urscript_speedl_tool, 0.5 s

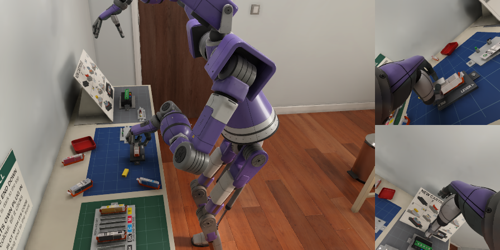R -351 344 1329, 0 100 0, -99 0 -17, 96, tips 15 -12 123, 21 106 124, 4 106 125, -13 107 122. L -195 721 979, -23 96 -13, 96 25 15, 4, tips 18 -32 107, 19 -59 108, 6 -44 66, -10 -42 59. Base. Camera 773, 2 52 85, 100 -4 0

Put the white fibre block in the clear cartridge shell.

speedl(in_tool([0.000, 0.000, 0.000, 0.00, 0.00, 0.00]), a=5) # right
rq_move(0) # right
set_thumb([0.000, 0.000, 0.000]) # right
set_index([0.000, 0.000, 0.000]) # right
set_middle([0.000, 0.000, 0.000]) # right
set_ring([0.000, 0.000, 0.000]) # right
speedl(in_tool([0.003, 0.001, 0.010, -0.07, 0.11, -0.02]), a=5) # left
rq_move(254) # left
set_thumb([0.000, 0.000, 0.000]) # left
set_index([0.000, 0.000, 0.000]) # left
set_middle([0.000, 0.000, 0.000]) # left
set_ring([0.000, 0.000, 0.000]) # left
set_base([0.000, 0.000, 0.000])
